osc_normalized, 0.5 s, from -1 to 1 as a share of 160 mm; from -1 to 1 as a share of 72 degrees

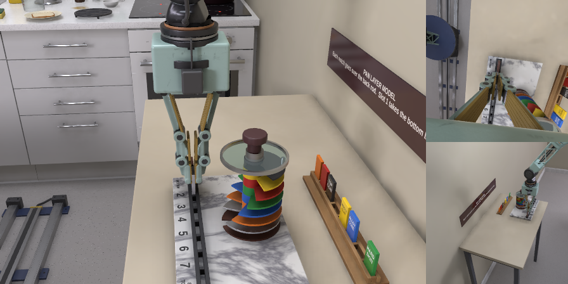R 767 -101 958, 0 0 -100, 100 6 0, 4. Base. Camera 779 -788 1377, 3 88 -47, 100 -4 0

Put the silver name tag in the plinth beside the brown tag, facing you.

[0.000, 0.000, 0.000, 0.000, 0.000, 0.000, 0.78, 0.000, 0.000, 0.000]
